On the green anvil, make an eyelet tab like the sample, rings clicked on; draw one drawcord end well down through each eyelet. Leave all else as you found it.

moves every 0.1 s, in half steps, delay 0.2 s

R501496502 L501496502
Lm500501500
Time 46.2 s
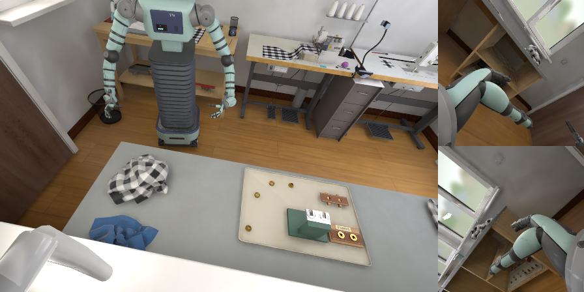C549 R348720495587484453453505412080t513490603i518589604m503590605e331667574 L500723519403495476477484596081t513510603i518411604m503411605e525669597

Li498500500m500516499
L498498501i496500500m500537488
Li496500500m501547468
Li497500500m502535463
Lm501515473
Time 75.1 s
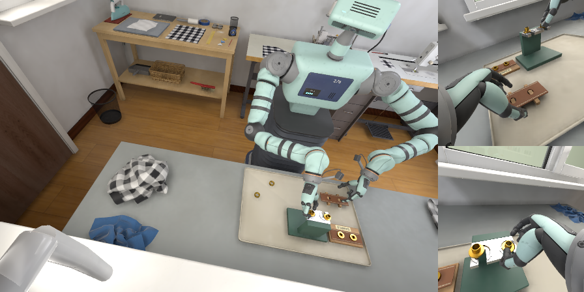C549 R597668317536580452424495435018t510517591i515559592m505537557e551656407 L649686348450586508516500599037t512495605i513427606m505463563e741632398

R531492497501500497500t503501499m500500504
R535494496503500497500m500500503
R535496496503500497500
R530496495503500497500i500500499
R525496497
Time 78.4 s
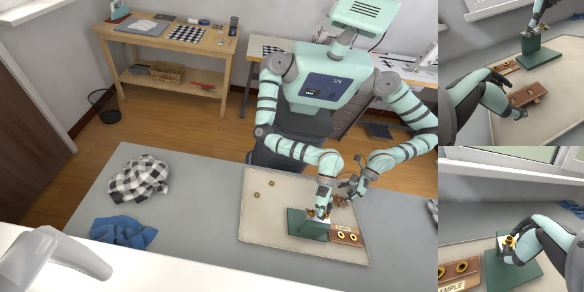C549 R609669316539581456425500434011t514522591i514555592m505537557e560654403 L649686349450586508516500599037t512495605i513427606m505463563e741632398

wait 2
R499500503500500506500
R499504503500500513500
R501504502502500510500
R501504502
R499504503501500502500
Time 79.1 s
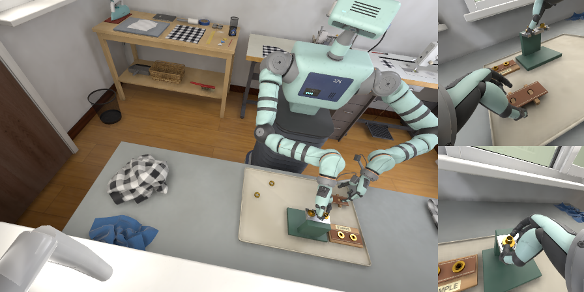C549 R609670316534584457425496434011t514522591i514555592m505537557e561654402 L649686349450586508516500599037t512495605i513427606m505463563e741632398

R497504503
Rt499500500i500499500
Rt499499501i500501500
Rt499498501
Rt499497501i500502500
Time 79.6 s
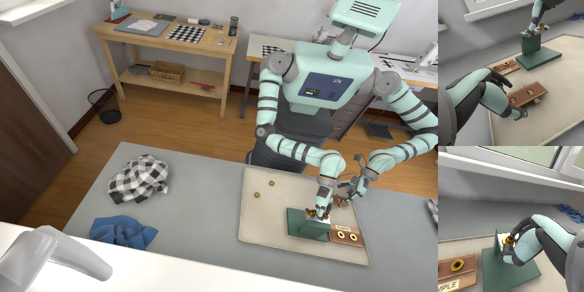C549 R609671316533584457425495434011t516523590i514555592m505537557e562654402 L649686349450586508516500599037t512495605i513427606m505463563e741632398

Ri500502500
Rt498496501i499502500
Ri500502500
Rt497496501i499502500
Rt497496501
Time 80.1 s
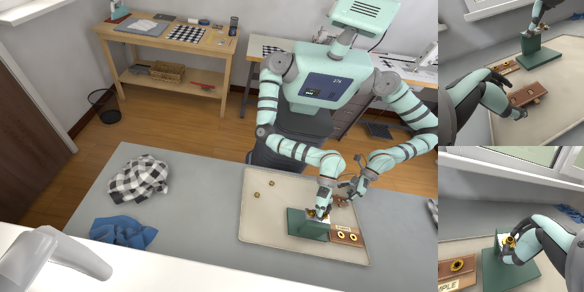C549 R609671316533584457425496434013t516521590i514557592m505537557e562654402 L649686349450586508516500599037t512495605i513427606m505463563e741632398

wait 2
Rt498499501i500499500m500500506
R497498503t498500500i500498499m500500505 L496500501
R484478514498502501500t499499501i500500499m500500504 L485512495
R467458525497504499500t499497501i500503500 L475526486
R443460542499506498500t500496500i499506500m500500501e465520526 L476528487
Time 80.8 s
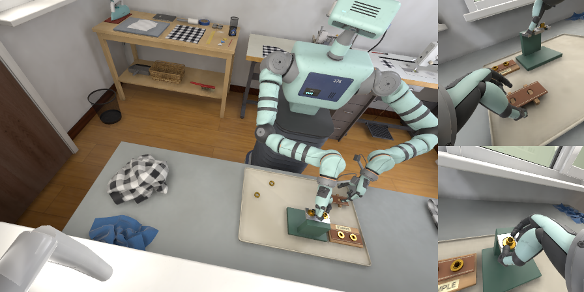C549 R609670316533584457425496434015t514520590i514557591m505537561e562654402 L648687348450586508516500599037t512495605i513427606m505463563e740632398

R425476557499508498500t500497500e451530541 L483526495t500498500i500501500
R417504565499508496500e444538557 L492520501t500493500i500507500
R417530563499510496500e441538566 L498512501t500497500i499504500
R422546559499512498500e441532571 Lt500496500i500504500m500500499
R425556556499510498500e440526573 Lt500500499m500501500
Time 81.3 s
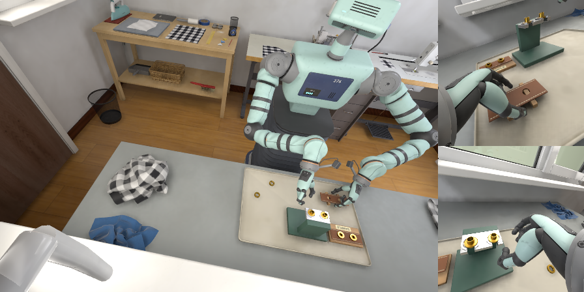C549 R591666330532583454421497439021t514516590i514563591m505537562e551661412 L644694346450586508516500599032t512491605i513431606m505463563e735639397

R425560556501510497500e439518576 L499498503t500497500i500505500m500501500
R426560555500510496500e440510575 L499498503t500496500i500505500m500500501
R428558554499510496500e443504577 Lt500495500
R430556554499508498500e448498573 Lt500499500
R444546544499506498500e460494560 Lt500496500i500507499m500500499
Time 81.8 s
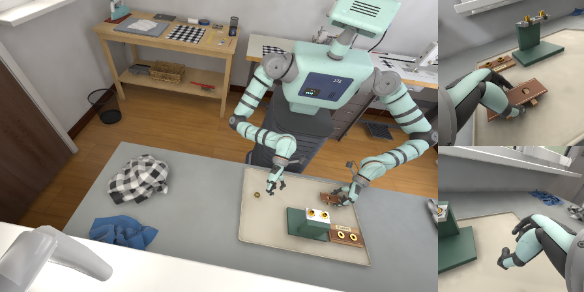C549 R571682344530582450415499447021t514516590i514563591m505537562e535667433 L644695346450586508516500599026t513488605i513436606m505464563e735639397

R457536533500506500500e471494543 Lt501492499i501511498m500500497
R473520520500504500500 L501492502t501489499i501511498
R485510512 L500484500m500500497
R494504507500502500500 L493476498t500494499i500504500m500500497
R498500505 L483466495t500496499i500502500
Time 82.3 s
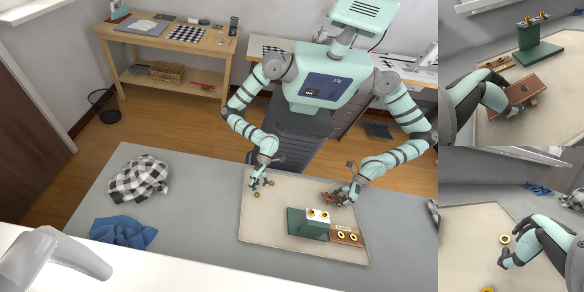C549 R559692353528581448413499451021t514516590i514563591m505537562e525666448 L644694346450586508516500599018t513484605i513443605m505464560e735639397

R497498503 L463454486t500498499i500501500m500500497
L445446478
R499498503 L433438474t500497500m500500499
L429434471t500498500m500500501
L428434471m500500502e439478444
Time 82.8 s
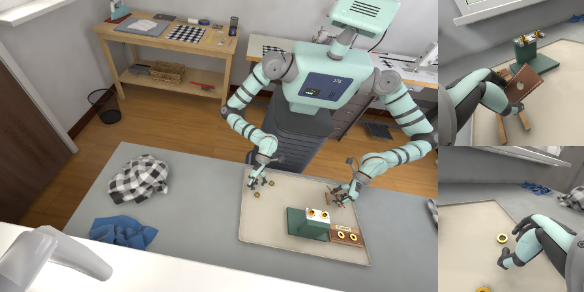C549 R558693354528581448412499452021t514516590i514563591m505537562e524666449 L635683342450586508516500599017t513483604i513444605m505463556e730637391

L428436471m500500502
L427440469m500500502
L429450471m500500502
L443468478t500501500i500497500
L458484486i500495500
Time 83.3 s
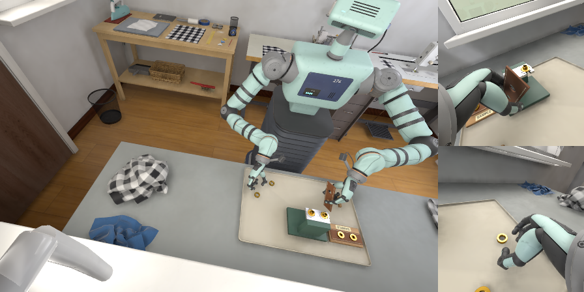C549 R558693354528581448412499452021t514516590i514563591m505537562e524666450 L614667333451587508516500599015t513481604i513444605m505464558e713632376

L476494492m500500501
L490500495t500502501i500496501m500500502
L497500499m500500503
Lt500501500
L501498502
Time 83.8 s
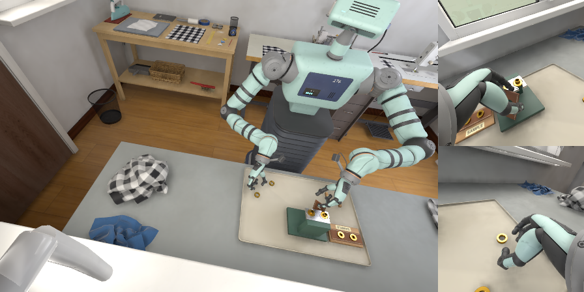C549 R558693354528581448412499452021t514516590i514563591m505537562e524666450 L606664330450586508516500599020t513483604i513438605m505464561e703631372

hold
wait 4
R503498501 L504498500
R504498500
hold
hold
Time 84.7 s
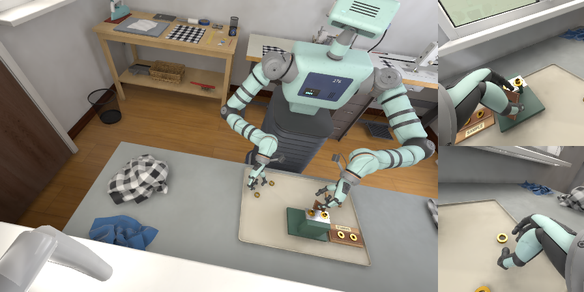C549 R558693354528581448412499452021t514516590i514563591m505537562e524666450 L606665329450586508516500599021t513484604i513437606m505464563e703631372

hold
L503496501500504496500
L503496501499510492500
L503496501498516488500
L504496499498520484500
L504496499499522481500
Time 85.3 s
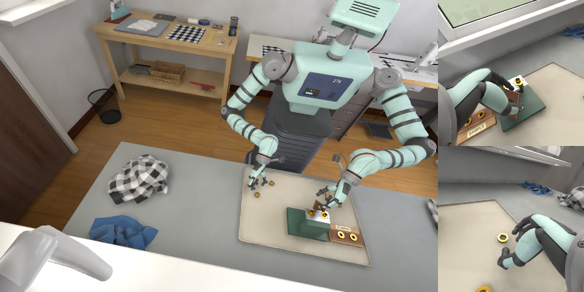C549 R558693354528581448412499452021t514516590i514563591m505537562e525667449 L607665329453588509519500598021t513484604i513437606m505464563e703630371

L504498499499522481500
L504498499499524481500
L504496499499526481500
L504496499499524481500
L504496499498522482500
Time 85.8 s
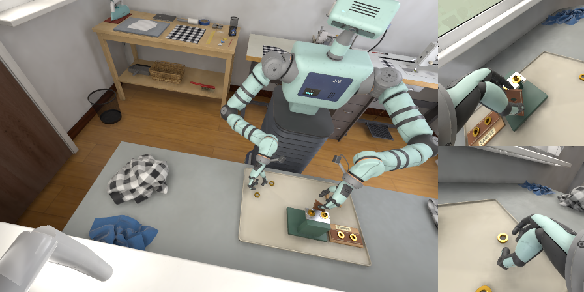C549 R558693354528581448412499452021t514516590i514563591m505537562e525667449 L608665329472595516539496592021t513484604i513437606m505464563e700623369

L502496499498520484500
L502498499500516487500t500497500i500504499
L501498497500508494500t500495500i500506499
R501496502 L499498498499502498500
L497498497t499496500i499503500
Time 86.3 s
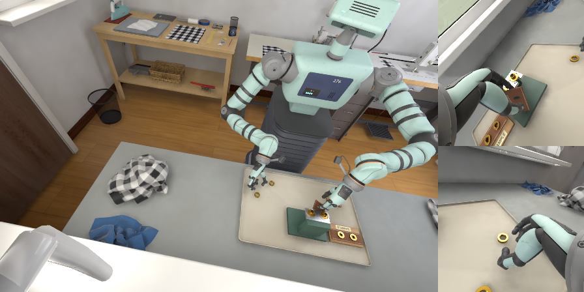C549 R558693354528581448412499452021t514516590i514563591m505537562e525667449 L609665328491598519556489582020t513483604i513438605m505464563e696619366

L497496497t499497500i499503500
L499496496t500497500
L499498496t500496500i500504500
L499498496t500496500
L497498499t500496500i500504500
